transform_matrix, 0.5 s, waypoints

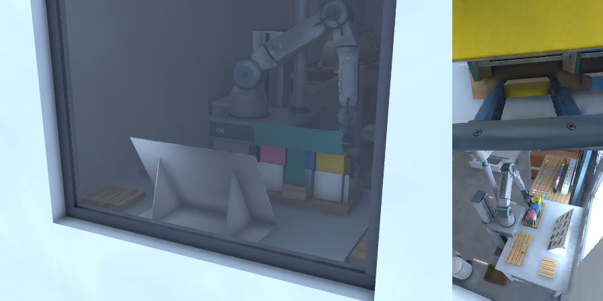R 162 395 828, 28 0 -96, 0 -100 0, 53. Base. Camera 1992 940 1507, -84 -45 -29, -47 88 -1
matrix: 0.961 0.000 0.277 0.162 0.000 -1.000 0.003 0.395 0.277 -0.003 -0.961 0.828; gripper: 0.053
base: 0.000 0.000 0.000

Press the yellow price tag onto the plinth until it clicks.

matrix: 0.963 0.001 0.268 0.162 -0.001 -1.000 0.006 0.395 0.268 -0.006 -0.963 0.816; gripper: 0.043
base: 0.000 0.000 0.001
